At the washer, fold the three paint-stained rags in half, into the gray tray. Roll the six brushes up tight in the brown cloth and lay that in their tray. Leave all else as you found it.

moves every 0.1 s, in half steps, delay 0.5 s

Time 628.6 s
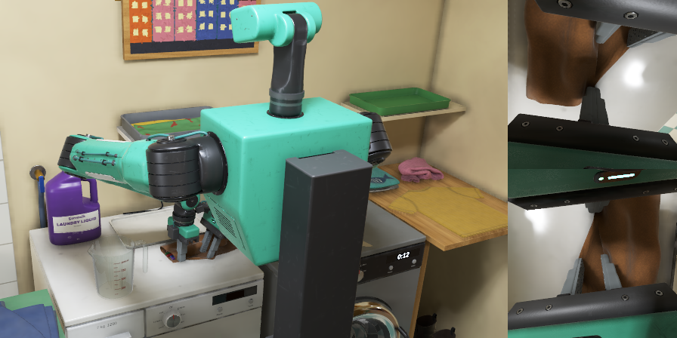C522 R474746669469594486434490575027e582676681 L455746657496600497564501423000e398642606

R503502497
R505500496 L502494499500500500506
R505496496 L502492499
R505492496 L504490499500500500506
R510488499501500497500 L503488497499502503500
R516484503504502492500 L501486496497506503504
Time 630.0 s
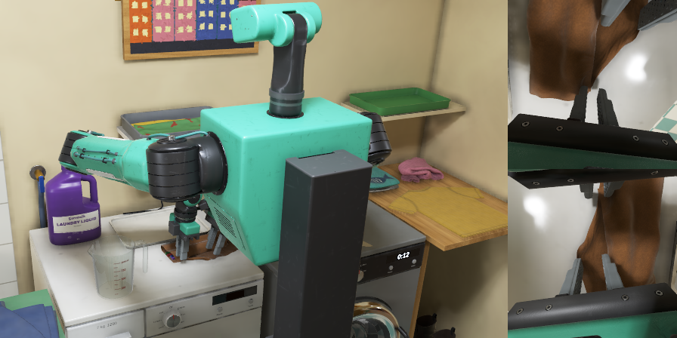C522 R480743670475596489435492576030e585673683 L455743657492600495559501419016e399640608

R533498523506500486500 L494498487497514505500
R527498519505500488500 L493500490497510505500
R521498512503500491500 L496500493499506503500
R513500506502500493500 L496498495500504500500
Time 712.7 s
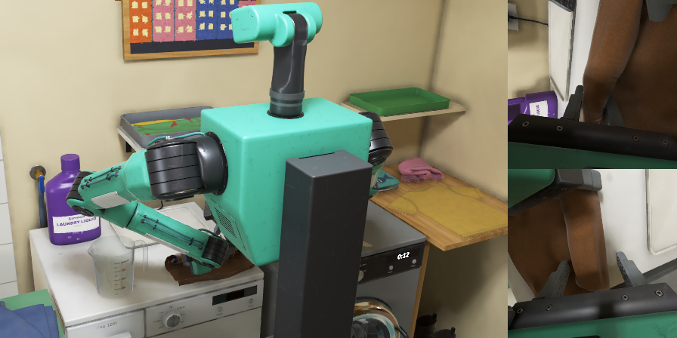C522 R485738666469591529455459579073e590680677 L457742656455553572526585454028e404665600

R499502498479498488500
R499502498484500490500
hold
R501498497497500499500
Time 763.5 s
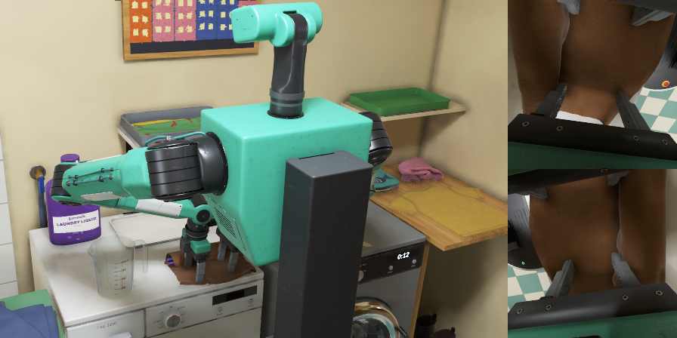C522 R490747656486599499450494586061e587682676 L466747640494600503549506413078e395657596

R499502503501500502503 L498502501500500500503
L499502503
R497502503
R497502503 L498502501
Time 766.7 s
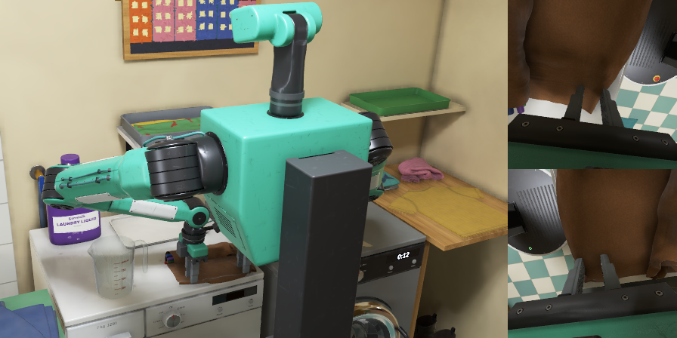C522 R504746650497600500450498587026e594681676 L465746631497600499550500413026e391657591

hold
hold
R501500497 L501502497
R501502497
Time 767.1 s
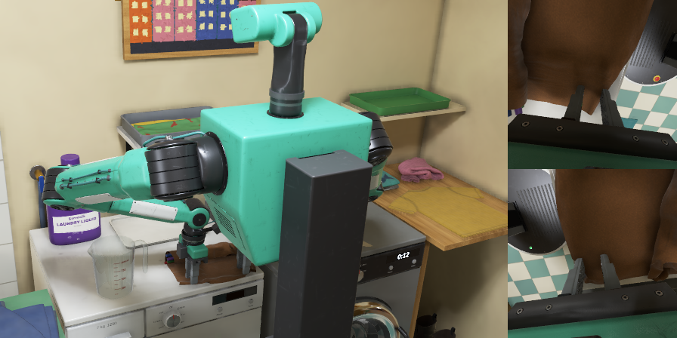C522 R504747650498600500450499587026e593681676 L466747631497600499550500413026e392658591

R499504498 L501504497
R500506500 L500504500
hold
R502506499
hold
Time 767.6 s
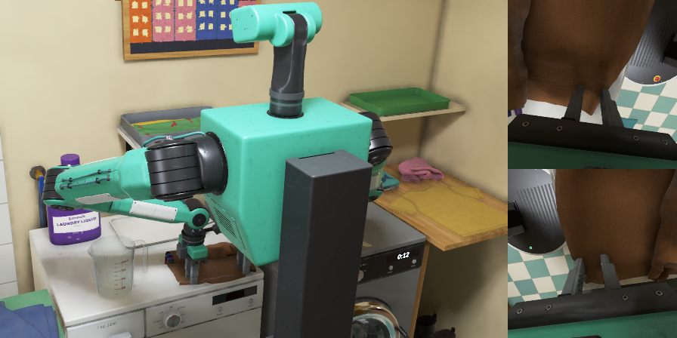C522 R504747649498600500450499587026e593681676 L465747631497600499550500413026e392658591

R502504499501500502497 L499504498500500500497
hold
R500504500500500500497
R500504500502500499490 L500502500
R500504500502500499497 L500502500501498502497
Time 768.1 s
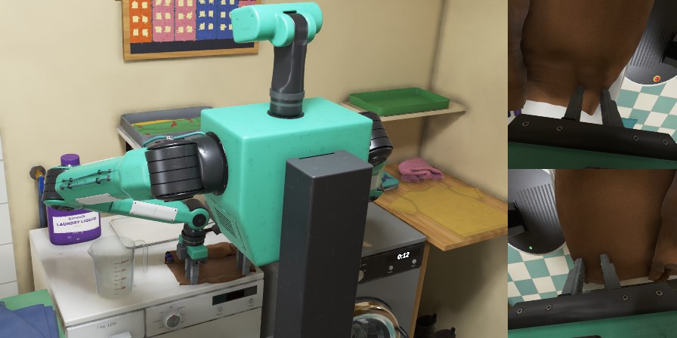C522 R504747649498600500450499587026e593681676 L465747631497600499550500413026e392658591

R502504499500500500506
L499504498500500500497
hold
R501504497500500500497 L499502498501500502497
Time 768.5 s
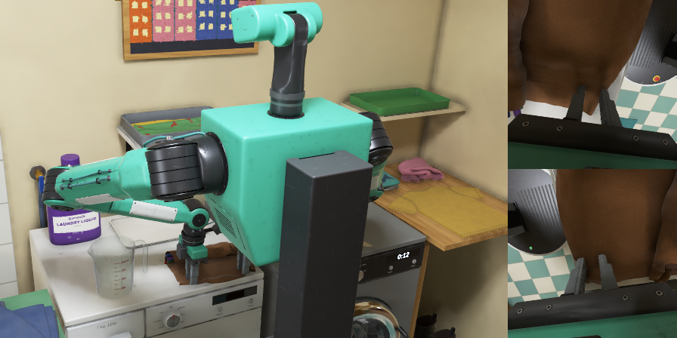C522 R504747649498600500450499587013e593681676 L466747631497600498550500413023e392658591

hold
hold
L499504498
R502504499502500499497 L499504498500500500497
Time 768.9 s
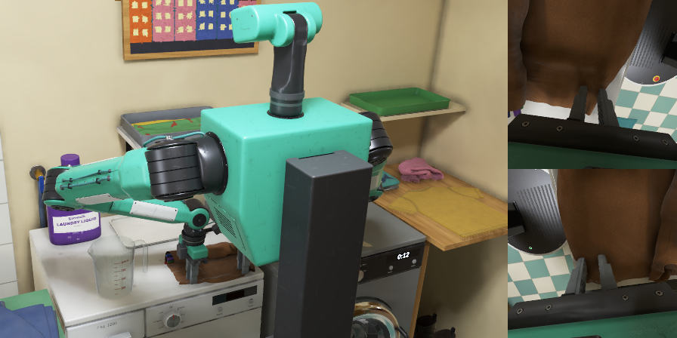C522 R504747650498600500450499587019e593681676 L466747631497600498550500413017e392658591

L499504498500500500496
hold
L498502501500500500503
R502506499
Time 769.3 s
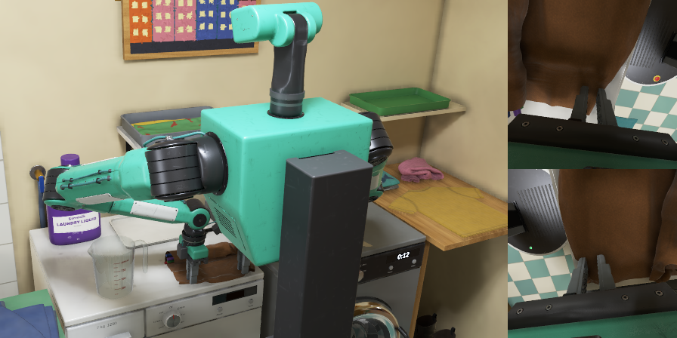C522 R504747649498600500450499587016e593681676 L466747631497600498550500413014e392658591

L498504501
R502504499 L499504498
hold
hold
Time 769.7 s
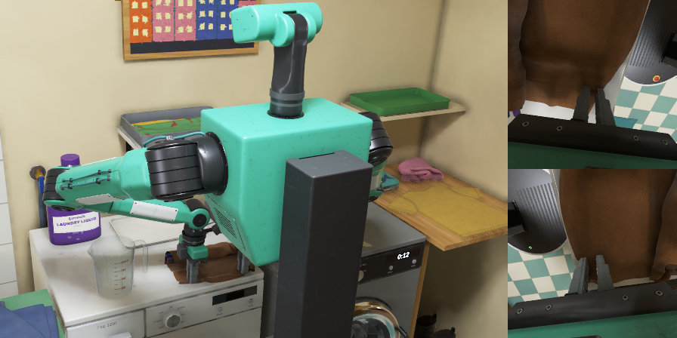C522 R504747649498600500450499587013e593681676 L466747631497600498550500413010e392658591

hold
hold
hold
hold
L499502498
hold
R502506499 L499504498
hold
R502504499
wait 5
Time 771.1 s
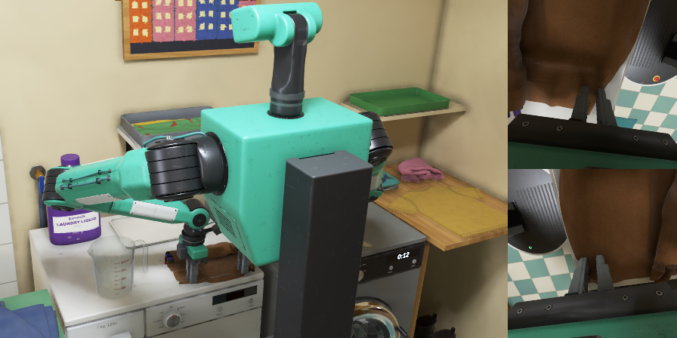C522 R504747649498600500450499587013e593681676 L466747631497600498550500413013e392658591

hold
R502506499
hold
R502504499
hold
hold
hold
L499502498
R502506499
L499504498
R502504499
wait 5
R502506499
hold
R502504499
hold
hold
hold
hold
R502506499
hold
R502504499
hold
R502504499501502502497 L499502498501500502497
hold
R502506499500500500500 L499504498500500500497
L500504500500500500495
R500504500 L498504501500498500505
hold
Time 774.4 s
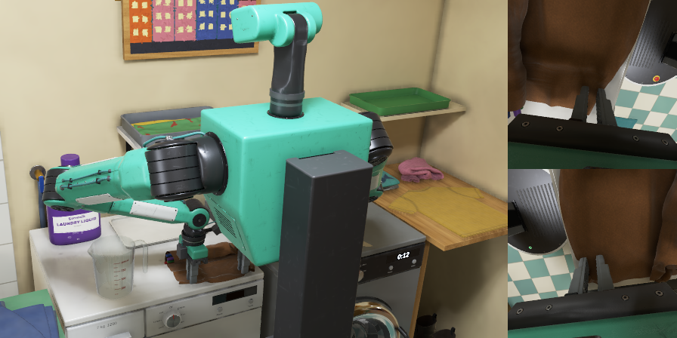C522 R504747649498600500450499587013e593681676 L466747631497600498550500413013e392658591

hold
R502504499500500500497 L499504498501500502497
hold
R502504499500500500505 L499502498500500500505
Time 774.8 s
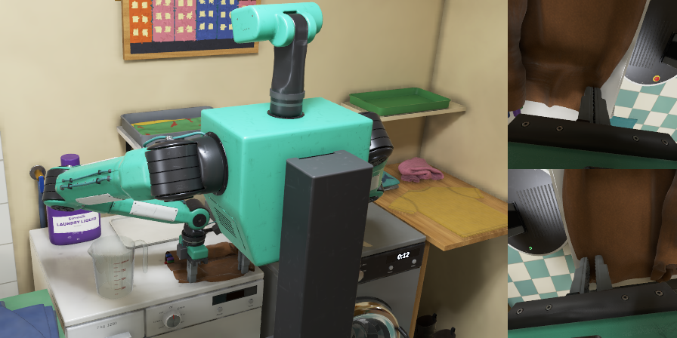C522 R504747649498600500451499587010e593681675 L466747631497600498550500413001e392658591

hold
L499504498
R502506499
hold
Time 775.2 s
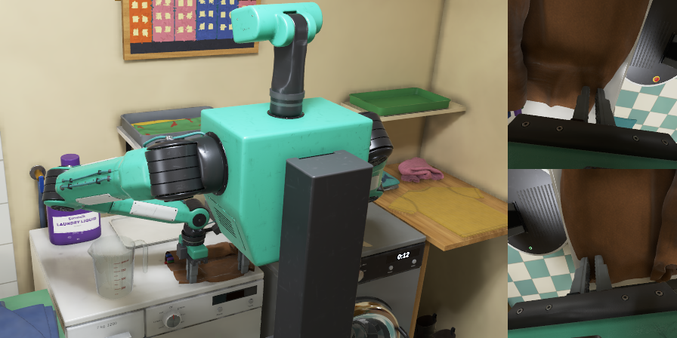C522 R504747649498600500450499587005e593681675 L466747631497600498550500414005e392658591

R502504499
hold
hold
hold
hold
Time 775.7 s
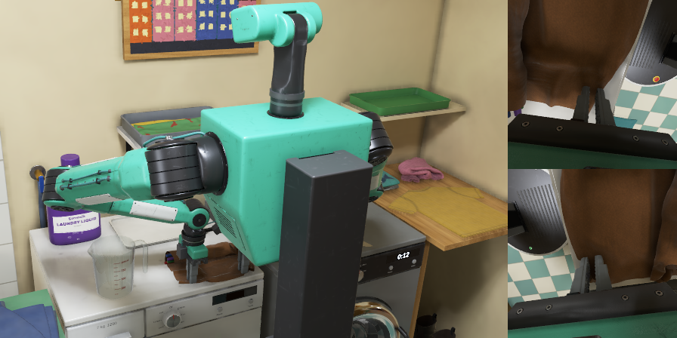C522 R504747650498600500450499587009e593681675 L466747631497600499550500414010e392658591

hold
R502506499
hold
R502504499
hold
hold
hold
L499502498
hold
R502506499 L499504498
hold
R502504499
hold
hold
hold
hold
hold
R502506499 L499502498
hold
R502504499 L499504498
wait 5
R502506499
hold
R502504499
hold
hold
hold
R502506499502500499497 L499502498501500502497
hold
R502504499 L499504498
R502504499501500502505 L499504498500500500504
R500504500501500502503 L499504498500500500497
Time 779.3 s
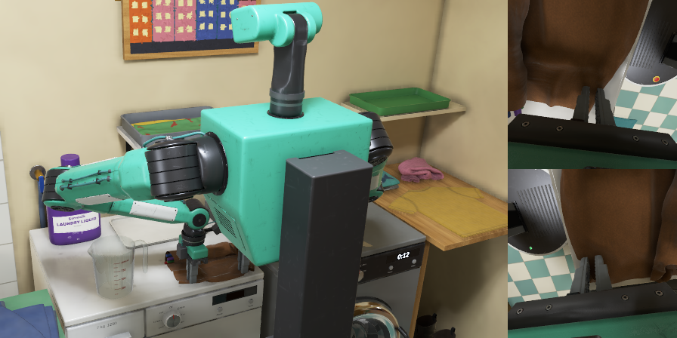C522 R504747650498600500450499587010e593681675 L466747631497600498550500414010e392658591

L499504498500500500497
L499502498500500500507
hold
R502506499500500500497 L499504498500500500497
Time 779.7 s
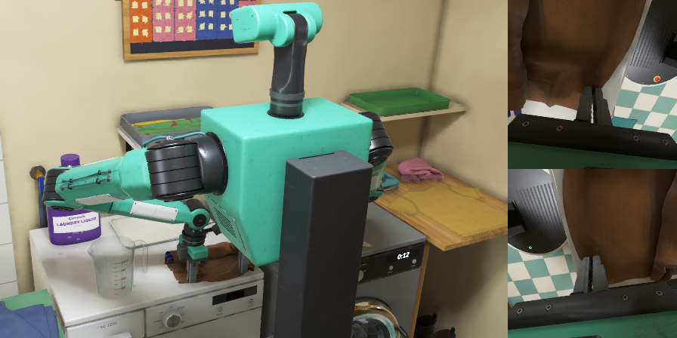C522 R504747649498600500450499587003e593681675 L466747631497600499550501413004e392658591

hold
R502504499
hold
hold
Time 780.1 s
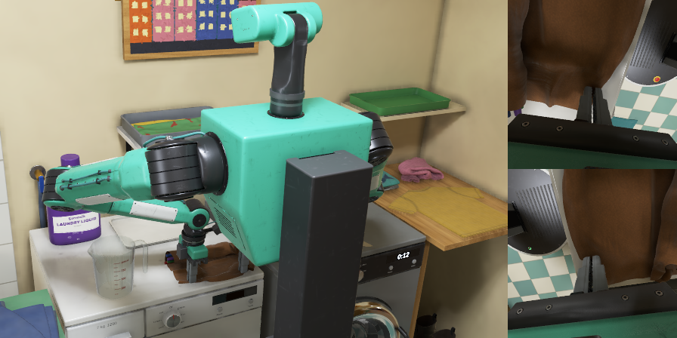C522 R504747650497600500450498587003e593681675 L466747631497600499550500413004e392658591

hold
hold
hold
L499502498
hold
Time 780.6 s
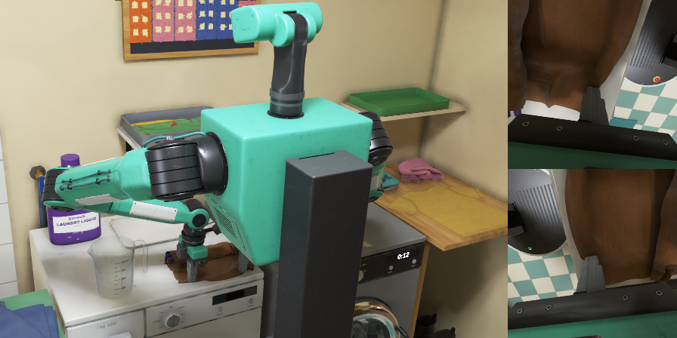C522 R504747650497600500450498587000e593681675 L466747631497600499550500413000e392658590

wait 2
R501496497499500498500 L499494498
R503488497497502497513 L500488500499502503513
R501488497 L499488503
R502494499500500500525 L501494502500500500527
R501498497 L498498501
R499498498500500500514 L498498501500500500513
R499498498 L498498501
L499498503
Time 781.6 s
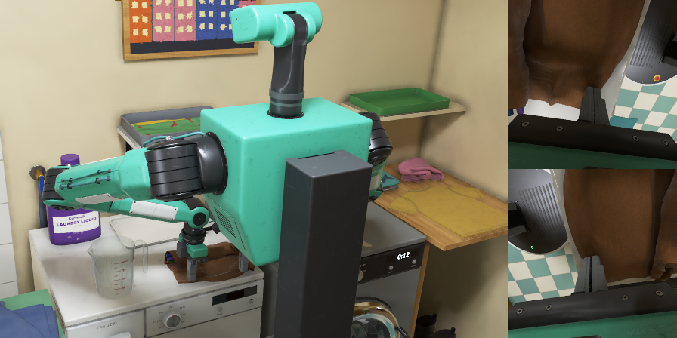C522 R504746649499600499451500587012e593681676 L465746631496600498549500413010e392658591

L498500501
R501502497 L500502500
R501504497 L501504497
R499504498
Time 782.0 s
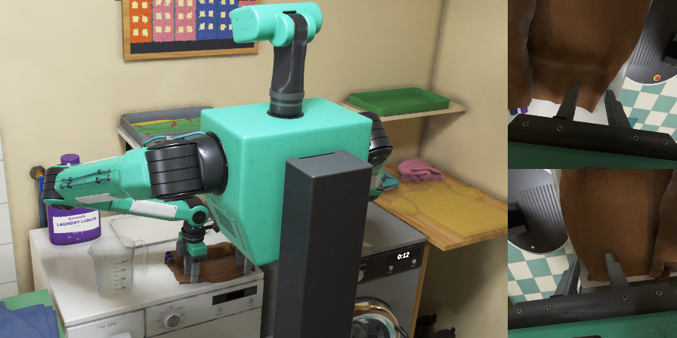C522 R504746649499600499451500587040e593681676 L465746632497600498549500413040e391657591

L499502498
L499500498
hold
hold
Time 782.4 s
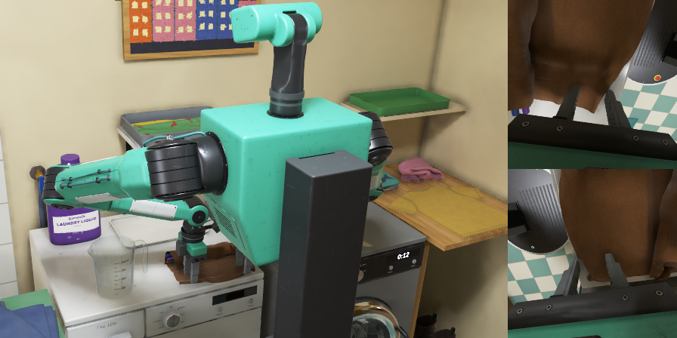C522 R504746649499600499451500587040e593681676 L465746632497600498549500413040e392657591

hold
R501500497 L499500498
R501504497 L499502498
R502506499 L501504497
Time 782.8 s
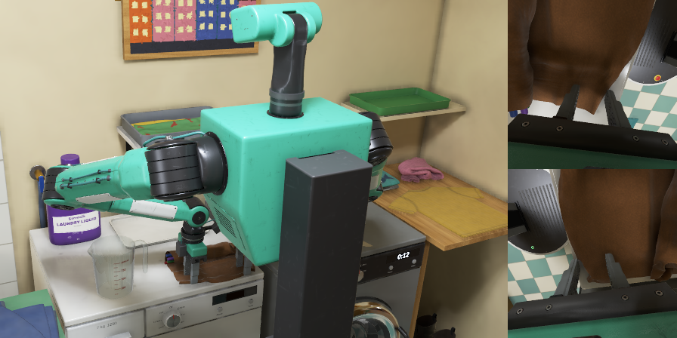C522 R504746649499600499451500587040e593681676 L465746632497600498549500413040e392657591

R500506500 L501506497
R499504498 L501506497
R501506497 L500504500
L500506500
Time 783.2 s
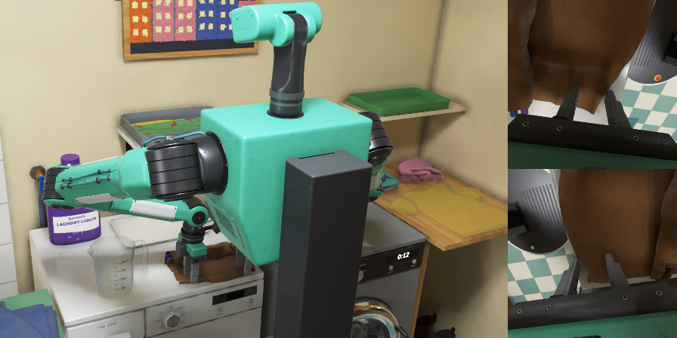C522 R504747649499600499451500587040e593681676 L465746632497600498549500413040e392657591

hold
L499504498
hold
hold
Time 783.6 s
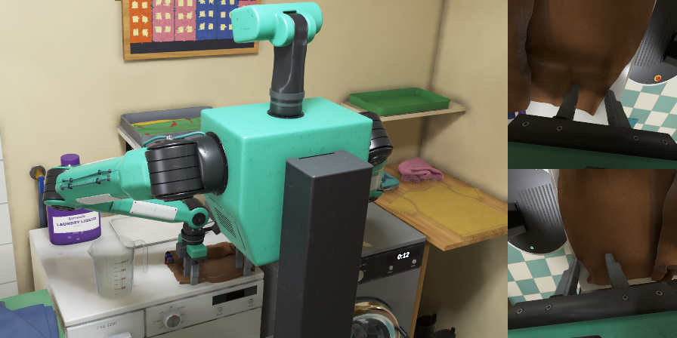C522 R504747649499600499451500587040e593681675 L465747632497600498549500413040e392658591

hold
hold
R501506497500500500500 L501502497498500501500
L501504497497500499500
R502504499500500500500 L501504497497500499500
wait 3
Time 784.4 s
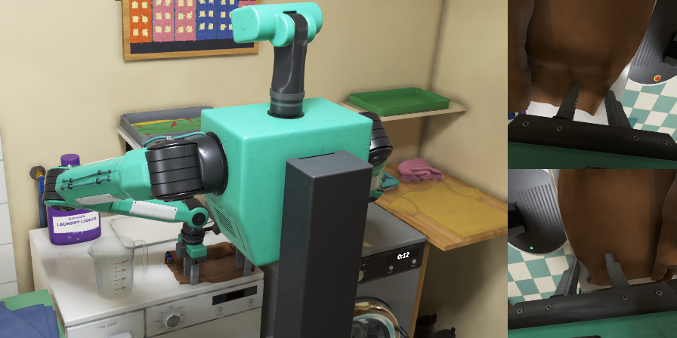C522 R504747649498600500451500587040e593682675 L465747632497600498549500413040e392658591

R502506499
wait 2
R501506497500500500494 L499504498498500501495
hold
R502504499
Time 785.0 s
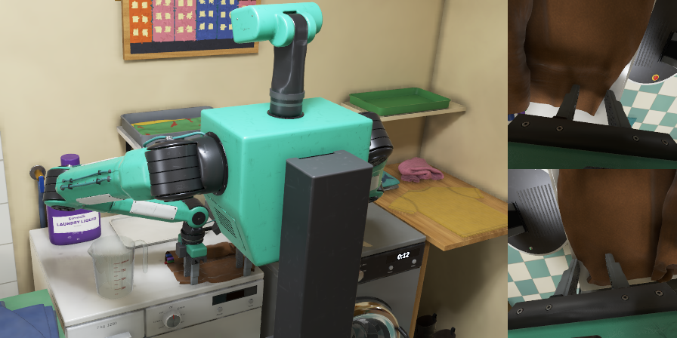C522 R504747649498600500451499587040e593682675 L465747632498600497549498413040e392658591

hold
R501506497500500500497 L499504496500500500496
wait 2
R501504497
R501504497499500498495 L501504497500500500496
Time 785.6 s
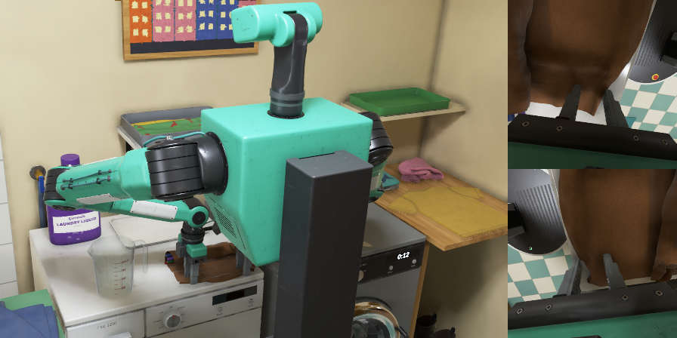C522 R504747650498600500451499587034e593682675 L465747632497600496549498413035e392658591

hold
R501506497
hold
R501506497500500500497 L499504498498500501496
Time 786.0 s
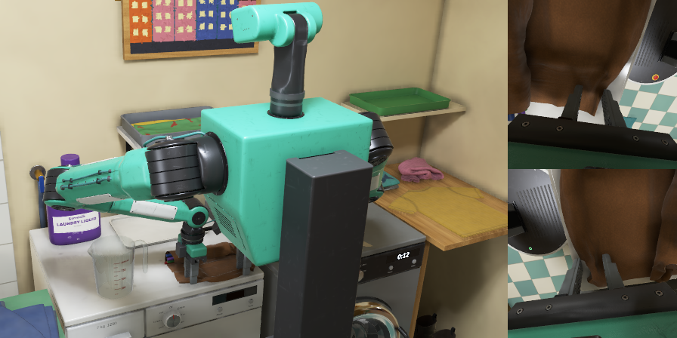C522 R504747650497600500451499587032e593682675 L465747632498600496549498413031e392658591

hold
hold
hold
R503504497500500500495 L499506498500500500496
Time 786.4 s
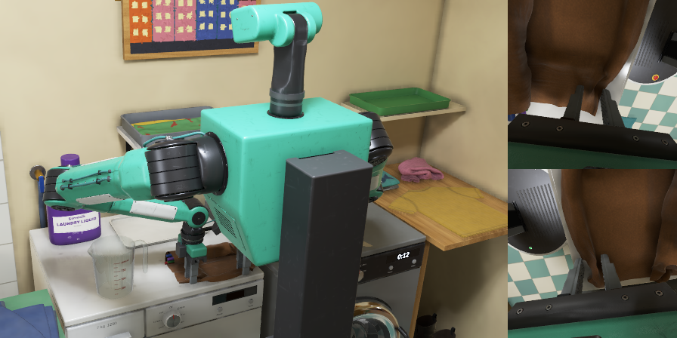C522 R504747650498600500451499587027e593682675 L465747632498600496549498413027e392658591

hold
R502506499 L499504496
hold
R501506497499500498496 L499504498500500500496
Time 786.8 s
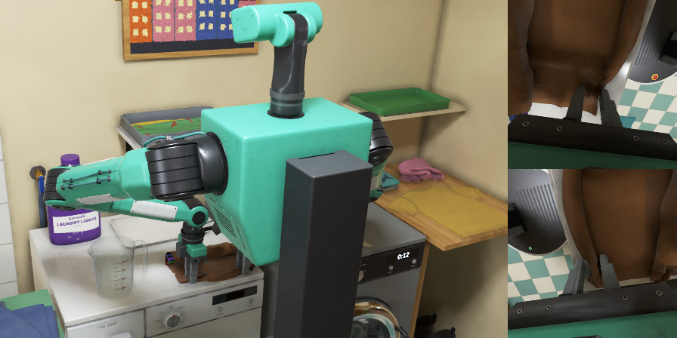C522 R504747650498600500451499587024e593682675 L465747632498600496549498413023e392658591

hold
hold
R503504497
R503506497500500500496 L499504498500500500496
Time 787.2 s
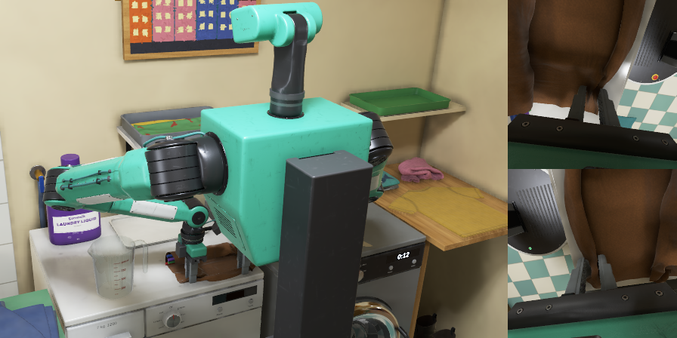C522 R504747650498600500451499587019e593682675 L465747632498600496549498413019e392658591

hold
hold
hold
R502504499500500500497 L499504496498498501497
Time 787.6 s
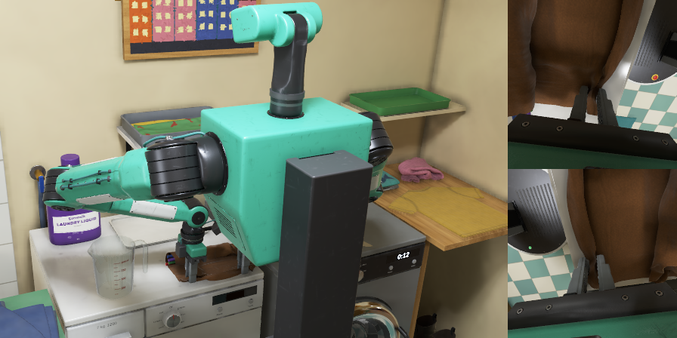C522 R504747650498600500450499587015e593682675 L465747632498600496549498413015e392658591

hold
R501506497
hold
R501506497499502498497 L499506498501500502497
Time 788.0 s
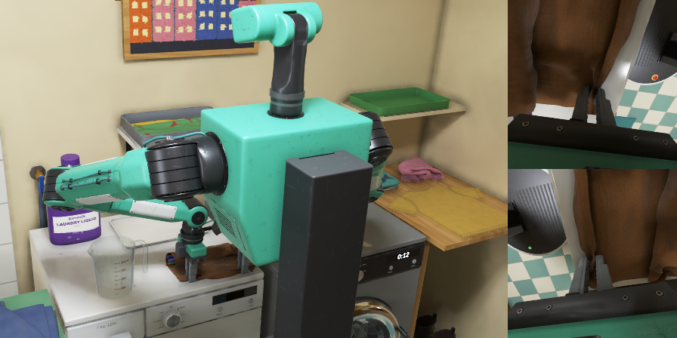C522 R504747650498600501450498587012e593682675 L465747632498600496549498413012e392658591

hold
R502506499500500500504 L499504496500500500504
hold
R504504499500500500495 L499504498500500500495
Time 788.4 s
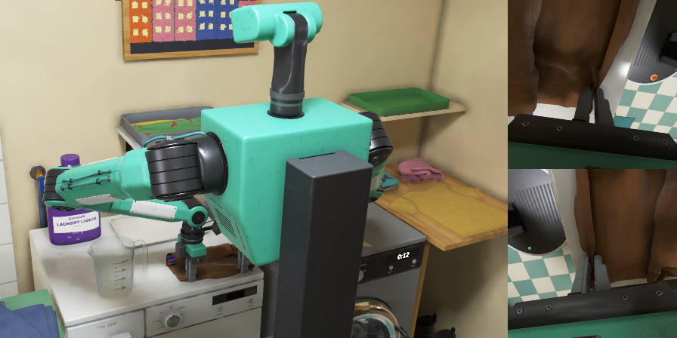C522 R504747650498600501450498587008e593682675 L465747632498600496550497413008e392658591

hold
R501506497
hold
hold
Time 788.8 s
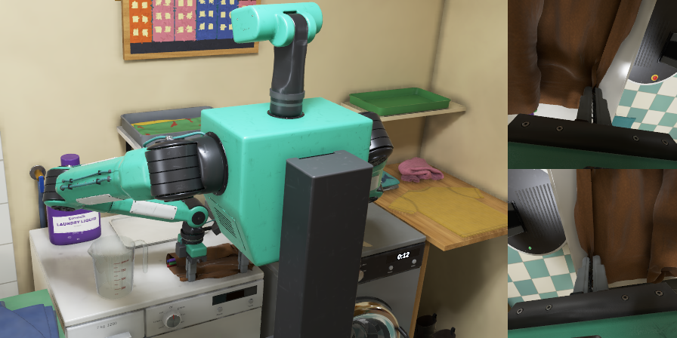C522 R504747650498600501451498587003e593682675 L465747632498600496550498413003e392658591

hold
hold
hold
hold
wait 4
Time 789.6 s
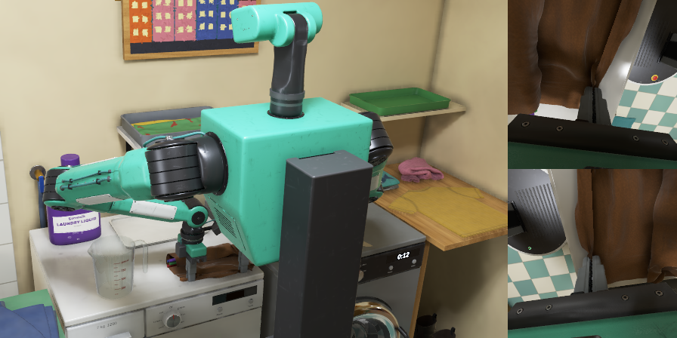C522 R504747650498600501451498587002e593682675 L465747632498600496550498413002e392658591

hold
hold
hold
hold
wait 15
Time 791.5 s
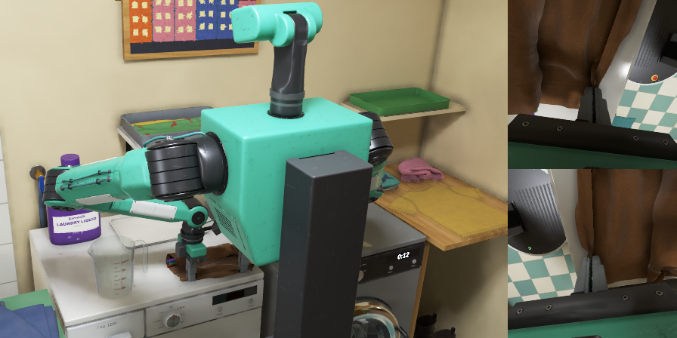C522 R504747650498600501451498587002e593682675 L465747632498600496550498413002e392658591

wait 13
R503504497497500499500 L501504496
R503500497 L501502496
R504496494 L502498493501500502500
R506492492 L505494490
R508488487497498499500 L506488487503502501500
R508486485 L506486486503502501500
R508486485 L507488483
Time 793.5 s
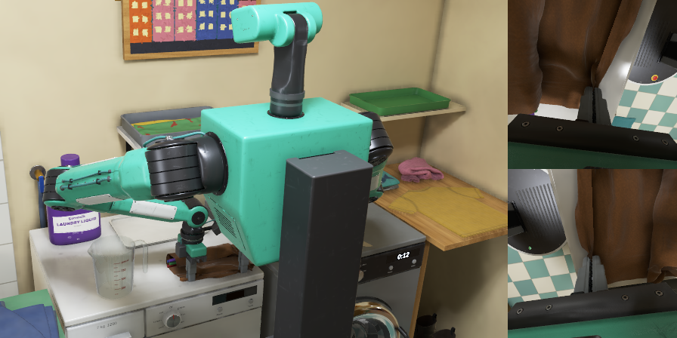C522 R504747650498600500451499587002e593682675 L465747632498600496550498413002e392658591

R510488484 L509490482
R510490484 L509492482
R510490484 L509490482
R510490484 L508490485
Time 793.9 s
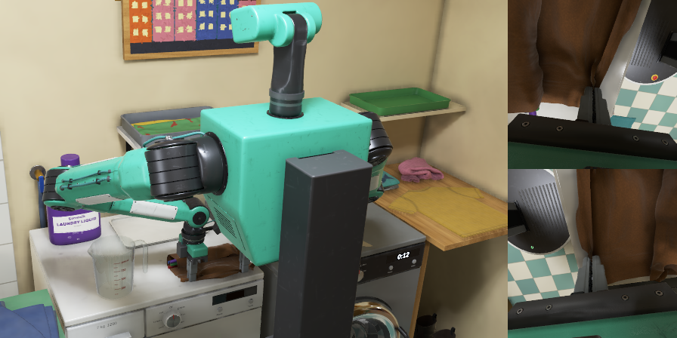C522 R505746648499600499450500587002e594681675 L466746631497600497549499413002e392658591

R508490485 L506488487
R505488490 L505488490
R503484495 L503486495
R500482500 L500484500
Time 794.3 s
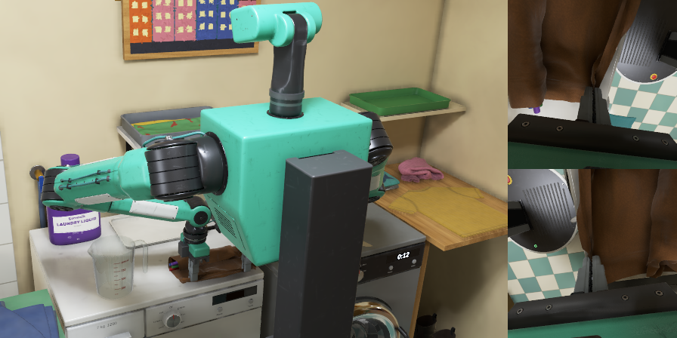C522 R507744645499600499450501587002e595681675 L467744628497600498549499413002e391658590

R499482504 L499482503
R497482505 L497480503
R496482506 L496480506
R496480506 L496482506
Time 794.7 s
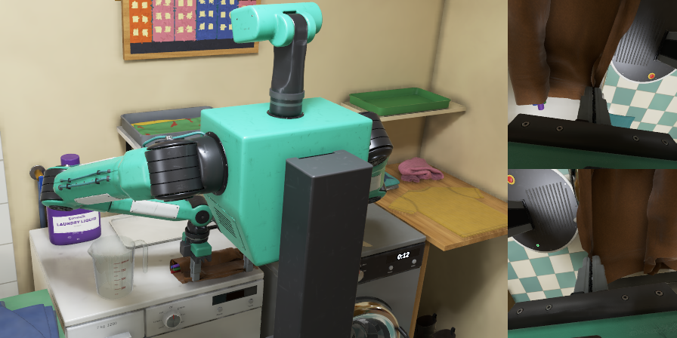C522 R508742643499600499450501587002e595681675 L469742625497600498549499413002e391657590

R496480506 L496482506
R496482508 L496482508
R496484508 L494482508
R495484510 L492484509
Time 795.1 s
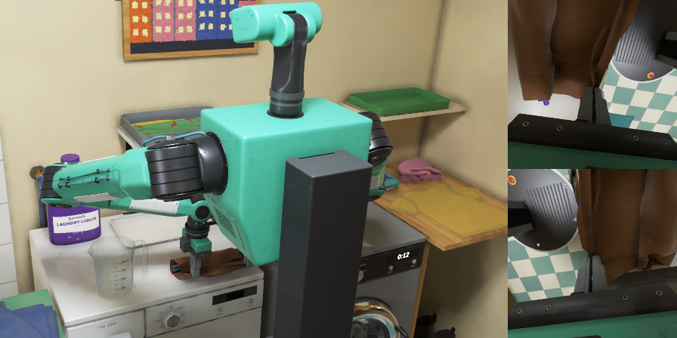C522 R508738644499600498450501587002e595680676 L468738626497600498549499413002e390656590

R493486511 L493486511
R493486511 L494486513
R493486511 L494486513
R494486513 L493486511501500502500
